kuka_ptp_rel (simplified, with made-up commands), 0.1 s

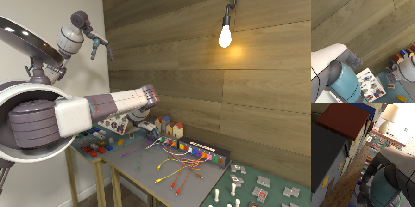R joints 117 -1 -123 72 -106 106 -18, 792 10 32, 22 -26 -94, 5 -96 27, 0, tips 25 45 133, 27 70 136, 9 56 79. L joints 139 54 -55 111 92 -115 55, 542 251 647, 0 0 -100, -100 0 0, 119, tips 21 14 152, 30 -130 154, 6 -130 154. Torso joints 462. Base. Camera -18 -770 570, 71 67 -22, 69 -73 -2

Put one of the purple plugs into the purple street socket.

R: PTP_REL {A1 -0.09, A2 -0.17, A3 -0.03, A4 -0.48, A5 -0.05, A6 -0.09, A7 -0.30}
L: PTP_REL {A1 -0.05, A2 0.04, A3 -0.02, A4 -0.06, A5 -0.05, A6 0.05, A7 -0.09}
